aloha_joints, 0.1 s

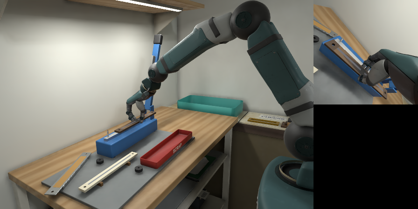R joints 8 23 98 20 -10, 665 -73 126, 2 -11 -99, 100 0 2, 22, tips 15 27 124, 24 65 125, 7 65 125. Torso joints 486. Base. Camera 100 649 435, 52 -81 -26, -85 -53 -4
[0.134, 0.409, 1.712, 0.346, -0.173, 0.23, 0.015, 0.027, 0.124, 0.024, 0.065, 0.125, 0.007, 0.065, 0.125, 0.486, 0.000, 0.000, 0.000]

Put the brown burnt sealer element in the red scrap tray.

[0.162, 0.292, 1.918, 0.246, -0.197, 0.08, 0.017, 0.046, 0.119, 0.023, 0.054, 0.123, 0.007, 0.057, 0.122, 0.486, 0.000, 0.000, 0.000]
